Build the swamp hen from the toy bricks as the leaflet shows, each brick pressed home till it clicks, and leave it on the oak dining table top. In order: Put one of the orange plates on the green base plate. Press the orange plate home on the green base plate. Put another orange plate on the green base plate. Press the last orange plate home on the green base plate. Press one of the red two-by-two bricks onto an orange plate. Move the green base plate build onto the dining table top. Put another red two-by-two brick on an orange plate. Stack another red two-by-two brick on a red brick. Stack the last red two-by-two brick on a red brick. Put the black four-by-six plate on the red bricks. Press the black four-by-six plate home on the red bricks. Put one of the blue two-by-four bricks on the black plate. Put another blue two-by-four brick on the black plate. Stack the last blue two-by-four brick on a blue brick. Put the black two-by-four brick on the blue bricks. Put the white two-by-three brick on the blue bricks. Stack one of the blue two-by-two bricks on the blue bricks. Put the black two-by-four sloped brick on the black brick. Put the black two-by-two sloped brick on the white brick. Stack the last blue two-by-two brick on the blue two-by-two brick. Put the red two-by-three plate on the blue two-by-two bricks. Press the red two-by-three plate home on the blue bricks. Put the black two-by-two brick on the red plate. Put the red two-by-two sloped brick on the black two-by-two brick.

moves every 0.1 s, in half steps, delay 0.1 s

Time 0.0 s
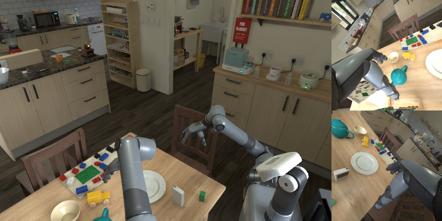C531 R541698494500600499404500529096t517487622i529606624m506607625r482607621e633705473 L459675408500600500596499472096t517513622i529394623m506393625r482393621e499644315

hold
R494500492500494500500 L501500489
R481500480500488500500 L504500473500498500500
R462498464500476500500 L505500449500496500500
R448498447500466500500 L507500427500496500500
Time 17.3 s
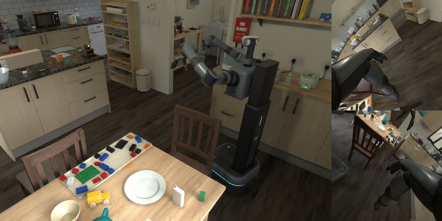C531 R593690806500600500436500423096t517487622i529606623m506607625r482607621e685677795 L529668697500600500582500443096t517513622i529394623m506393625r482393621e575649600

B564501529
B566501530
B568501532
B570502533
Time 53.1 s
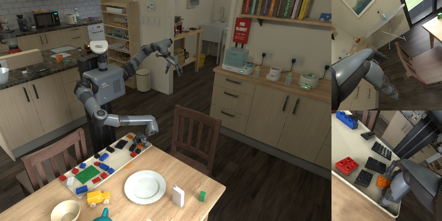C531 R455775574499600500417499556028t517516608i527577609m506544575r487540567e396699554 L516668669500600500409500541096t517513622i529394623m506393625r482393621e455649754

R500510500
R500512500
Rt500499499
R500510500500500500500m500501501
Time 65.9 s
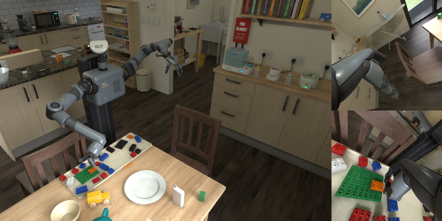C531 R384762513500600500447500585000t517540607i524549608m506544567r487540559e335676538 L516668669500600500409500541096t517513622i529394623m506393625r482393621e455649754

R517498536500482500500t500501499i500499499m500500501
R529498559500470500500m500500502r500500502
R539498579498460501500m500500502
R545500592498452501500m500500502
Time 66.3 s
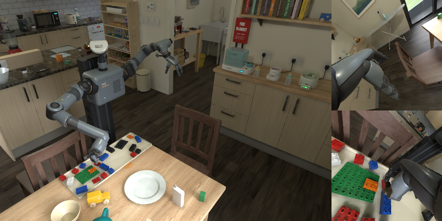C531 R387761520501600500436500577000t517539607i524550608m506544567r487541560e335676538 L516668669500600500409500541096t517513622i529394623m506393625r482393621e455649754

R548500598500450500500r500500501
R549500600500450500500
R548498598500450500500e549520493
R549498600500448500500
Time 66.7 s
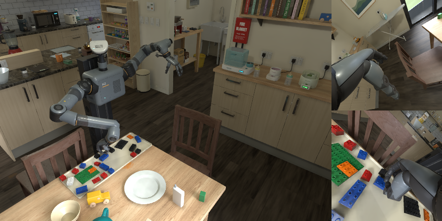C531 R398761541500600499412500548000t516539607i524550608m506544569r487541561e341680537 L516668669500600500409500541096t517513622i529394623m506393625r482393621e455649754

R549498600501448502500e573522497
R549500600501450502500e590502498
R549500600502450499500e605484504
R549500600502450499500e612482513
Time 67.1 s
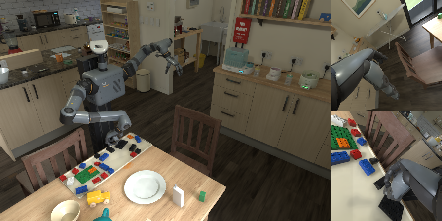C531 R409761562500600500401500511000t516539607i524550608m506544569r487541561e357683536 L516668669500600500409500541096t517513622i529394623m506393625r482393621e455649754

R548498598500450500500e620480525
R548498598500450500500t501501500e626472539
R548498598500450500500e619482549
R545498592503452500500e608480558
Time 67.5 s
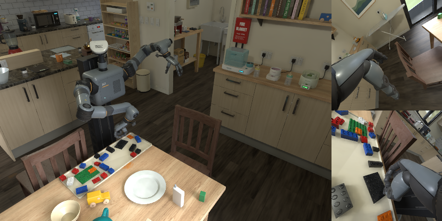C531 R420761584500600499404500473000t516539607i524550608m506544569r487541561e383678541 L516668669500600500409500541096t517513622i529394623m506393625r482393621e455649754

R539500582503458500500e590484558
R529500559500470500500
R518498540500480500500e539496535
R508498519502490499500e520490517 Le498496501
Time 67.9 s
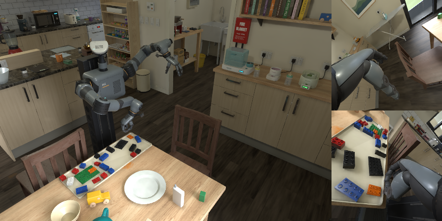C531 R428761601499600499417499445000t517539607i524550608m506544569r487541561e403676553 L516668669500600500409500541096t517513622i529394623m506393625r482393621e455650754

hold
hold
Rt501502499
R502504499
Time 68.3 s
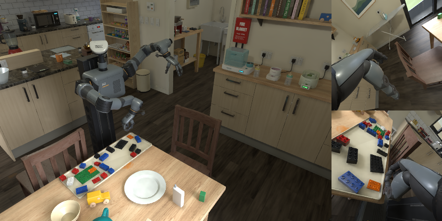C531 R429760604500600500419500441000t517539607i524550608m506544569r487541561e405674555 L516668669500600500409500541096t517513622i529394623m506393625r482393621e455649754

R503518497500502500500
R505532493500506500500
R508540491500508500500
R509542492500508500500
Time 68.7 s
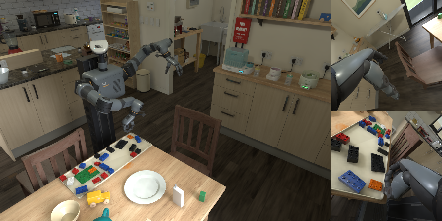C531 R430764603500600500418500443000t517539607i524550608m506544569r487541561e405677556 L516668669500600500409500541096t517513622i529394623m506393625r482393621e455649754

R505536493500506500500
R503526497
R500520500
R500518500
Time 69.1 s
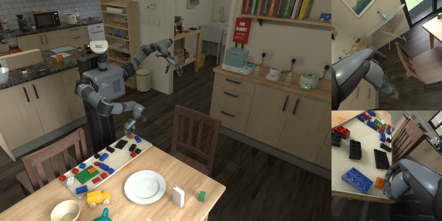C531 R431772602500600500416500446000t517539607i524550608m506544569r487541561e406681557 L516668669500600500409500541096t517513622i529394623m506393625r482393621e455649754

hold
R500504500t501505499i500495498
Rt503514494i499487493
Rt504521488i498481486m500500498r500501499
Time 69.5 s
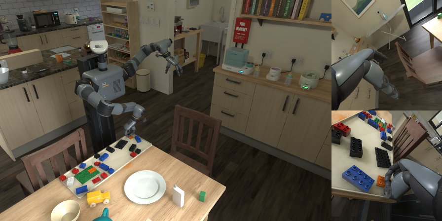C531 R431774602500600500416500446000t517540606i524550608m506544569r487541561e406682557 L516668669500600500409500541096t517513622i529394623m506393625r482393621e455649754

R497504497t505521487i499481485m500500497r500501497
R492504494t505519489i499484487
R487504487t504507498i500495497
R486502483t504500502i500501501m500500501r500500501
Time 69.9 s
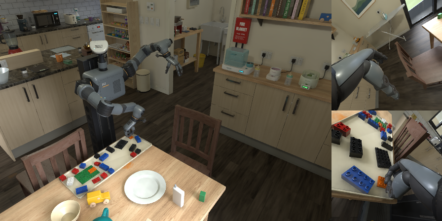C531 R431774601500600500416500446000t514548603i524543605m506544566r487542558e406682557 L516668669500600500409500541096t517513622i529394623m506393625r482393621e455649754

R486500483t504494504i501507504m500500504r500499504
R486502483m500500506r500499506
R486502486t504497502m500500506r500499505
Rr500499504
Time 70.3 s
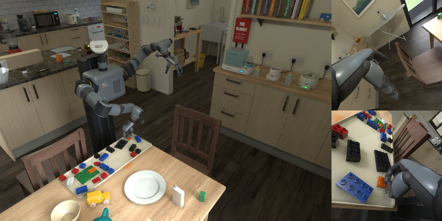C531 R428774598500600500416500446000t513544605i524547607m506544570r487541563e403681554 L516668669500600500409500541096t517513622i529394623m506393625r482393621e455649754

R496500495t504501500i500500501
R499488498r500499500
R498470501r500500499
R498452510500494500500t503494503i501507501e502464496
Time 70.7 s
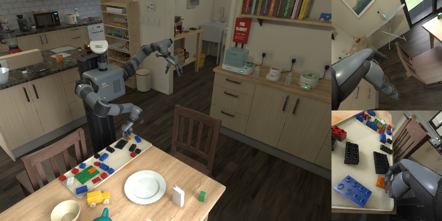C531 R427772597500600500416500446000t513545605i524547608m506544573r487540565e402681553 L516668669500600500409500541096t517513622i529394623m506393625r482393621e455649754

R497444515500490500500t503484504i502518502m500500501r500500501
R497452515500490500500t503476502i502521501m500500502r500500502
R497466513500492500500t502480501i502521500
R498484507t501486500
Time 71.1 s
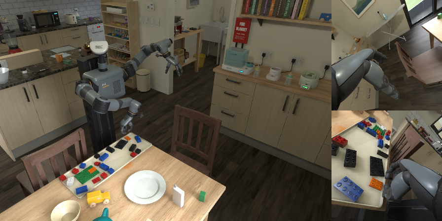C531 R426762600500600500419500441010t516528608i526565609m506544574r487540566e402674552 L516668669500600500409500541096t517513622i529394623m506393625r482393621e455650754

Rt501494499
hold
R500500500
R499504498500502500500
R499528493500510500500
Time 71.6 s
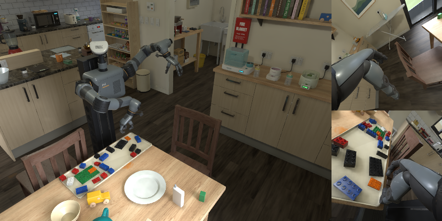C531 R426761600500600500420500440024t517519607i526574609m506544575r487540567e402673553 L516668669500600500409500541096t517513622i529394623m506393625r482393621e455650754

R498554488500518500500
R499558493501514502500
R500544497500506500500
R500532500
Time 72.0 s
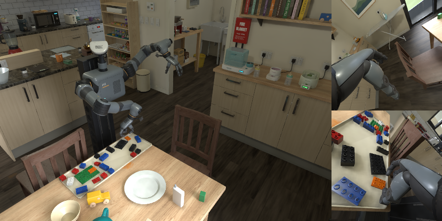C531 R426770599499600500415500448024t517519607i526574609m506544575r487540567e402678553 L516668669500600500409500541096t517513622i529394623m506393625r482393621e455650754

R498524501500500500500
R498518501
R500514500
R500510500
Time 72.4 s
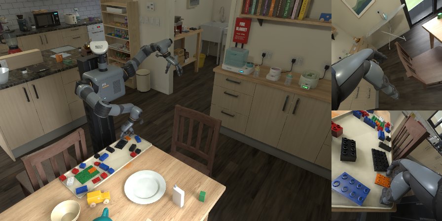C531 R426775599499600500415499448024t517519607i526574609m506544575r487540567e403682554 L516668669500600500409500541096t517513622i529394623m506393625r482393621e455650754

R500506500
hold
R499506498i500499501
hold
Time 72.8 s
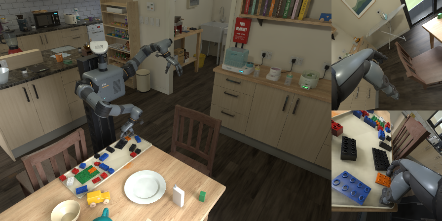C531 R426776599499600499415499448024t517519607i527574608m506544575r487540567e403683554 L516668669500600500409500541096t517513622i529394623m506393625r482393621e455650754

hold
R500500500i500499501
R500496500t500502501i500497501
R500496500t500504500i500495500
Rt500504500i500495499
R500498500t500504500i500494500
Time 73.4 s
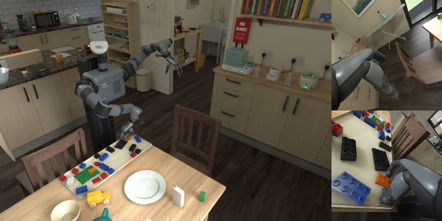C531 R426776599499600500415499448021t517520608i526572609m506544575r487540567e403682554 L516668669500600500409500541096t517513622i529394623m506393625r482393621e455650754

Ri500495500
Rt500502500i500495500
Ri500499500
Rt500500499i500498499m500500499
R500500500t501502499i500497498m500500497r500500498
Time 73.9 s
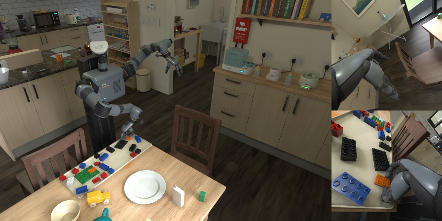C531 R426775599500600500415500448015t517524608i526566609m506544575r487540567e403682554 L516668669500600500409500541096t517513622i529394623m506393625r482393621e455650754

R500496500t500502499r500500497
R500490500t500504499i499495498m500500497
R500486500t500504499i499494498m500500497r500500497
R500482500t500505499i499493498m500500497r500500497
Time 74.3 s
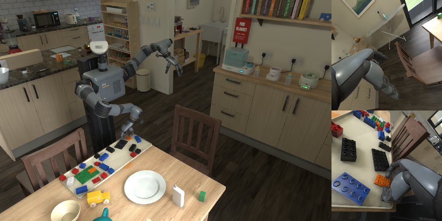C531 R426774599500600500415500448015t517524608i526566609m506544572r487540564e402682553 L516668669500600500409500541096t517513622i529394623m506393625r482393621e455650754

R500478500t501505498m500500497
R500474500m500500497r500500497
R500470500
R499470498i500492497m500500497r500501497
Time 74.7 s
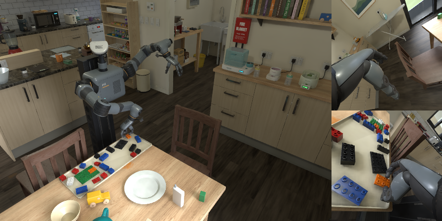C531 R426770599500600500415500448014t517524608i526566610m506544568r487540561e402679553 L516668669500600500409500541096t517513622i529394623m506393625r482393621e455650754

R499482498
R500494500m500500497r500501498
hold
hold
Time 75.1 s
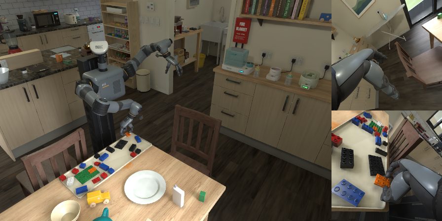C531 R426765599500600500415500448014t517524608i526566610m506544565r487541558e401677552 L516668669500600500409500541096t517513622i529394623m506393625r482393621e455650754

R492500484500508500500m500501499r500501499
R481500464500516500500e468484474
R466500440500524500500
R456500422500532500500
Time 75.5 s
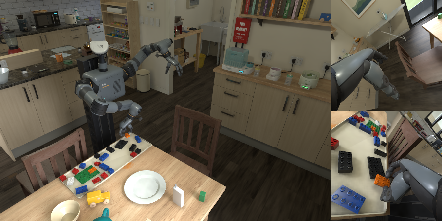C531 R424765595500600500412500453015t517524608i526566610m506545563r487542557e398675549 L516668669500600500409500541096t517513622i529394623m506393625r482393621e455649754

R450500412500538500500
R448500406500540500500
R448500403500542500500
R448498403500542500500e408474477
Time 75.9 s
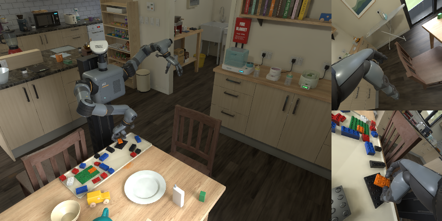C531 R414765576500600500402500478015t517524608i526566610m506545563r486542557e379671539 L516668669500600500409500541096t517513622i529394623m506393625r482393621e455649754

R449498404500542500500e412476485
R449500404500540500500e421480493
R446500404500540500500
R450498402498542501500
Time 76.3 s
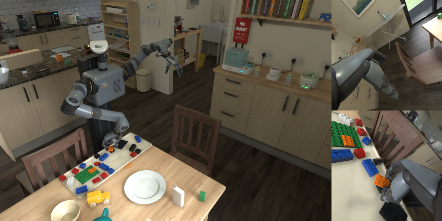C531 R402765555500600501400500510015t517524608i526566610m506545563r486542557e359666536 L516668669500600500409500541096t517513622i529394623m506393625r482393621e455649754

R448498403500542503500
R449500404500540500500
R449500404500540500500e463492505
R448500403500540500500e473494505
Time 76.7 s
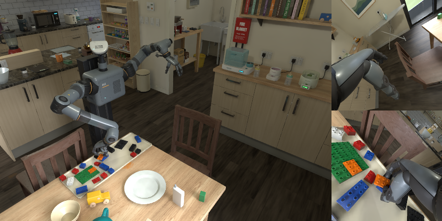C531 R391765534500600501408500540015t517524608i526566610m506545563r486542557e346664536 L516668669500600500409500541096t517513622i529394623m506393625r482393621e455649754

R448500403500542500500e481502503
R449500404498542501500e490510500
R455500415498538501500e503510497
R464504431500532500500e506514498
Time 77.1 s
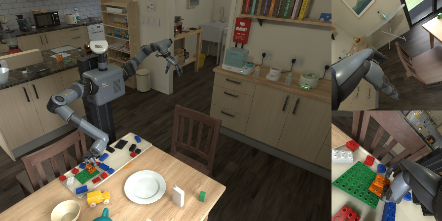C531 R379765513500600501426500567015t517524608i526566610m506545563r486542557e342664537 L516668669500600500409500541096t517513622i529394623m506393625r482393621e455649754

R479516455500518500500
R488526479
R498518494
hold
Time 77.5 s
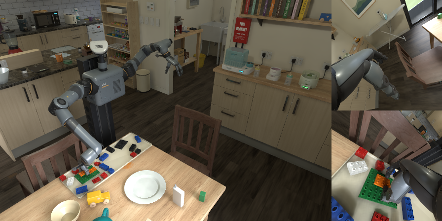C531 R374768502500600501436499577015t517524608i526566610m506545563r486542557e344668536 L516668669500600500409500541096t517513622i529394623m506393625r482393621e455649754

hold
hold
R500506497
R501512494
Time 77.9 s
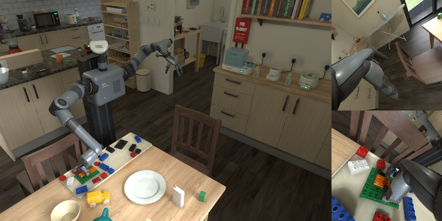C531 R373769502500600501436500577015t517524608i526566610m506545563r486542557e344669536 L516668669500600500409500541096t517513622i529394623m506393625r482393621e455649754

R502504496
R500494500
R498500501
R500512500
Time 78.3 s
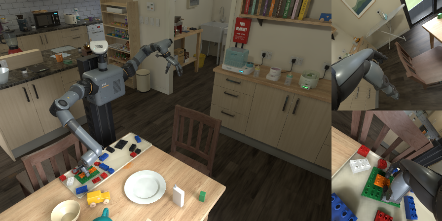C531 R374770502500600501436500577015t517524608i526566610m506545563r486542557e345669536 L516668669500600500409500541096t517513622i529394623m506393625r482393621e455649754

R500516500
R500512500
R499506498
hold
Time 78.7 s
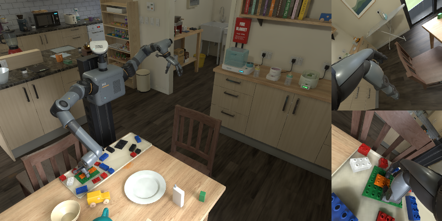C531 R374772502500600501436500577015t517524608i526566610m506545563r486542557e345671536 L516668669500600500409500541096t517513622i529394623m506393625r482393621e455649754

hold
hold
R500502500
hold
R500502503
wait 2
R500504500
R500506500
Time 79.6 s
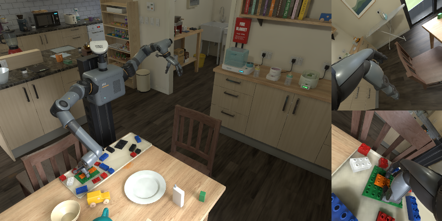C531 R373772502500600500436500577015t517524608i526566610m506545563r486542557e345671536 L516668669500600500409500541096t517513622i529394623m506393625r482393621e455649754

R500510500
R500512500
R500516500
R500516500
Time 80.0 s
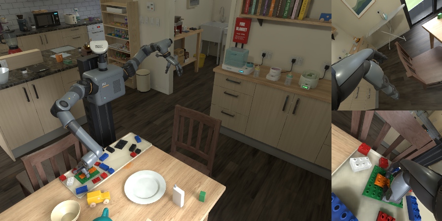C531 R374773502500600500436500577015t517525608i526566610m506545563r486542557e346671536 L516668670500600500409500541096t517513622i529394623m506393625r482393621e455649754

R498514501
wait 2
R498506501t501506498i499491497r500501500
R498500501t501505498i500493497
R500498500t500502499i500498499r500500499
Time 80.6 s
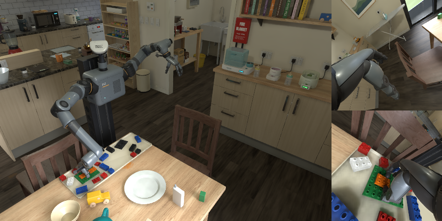C531 R373773502500600500436500577015t517524608i526566609m506545563r486542557e346671536 L516668670500600500409500541096t517513622i529394623m506393625r482393621e455649754

Rt500499500i500501500r500499500
Rt500498500i500502500
Rt500497500i500502500
Rt500495500i501506500m500499503r500499503
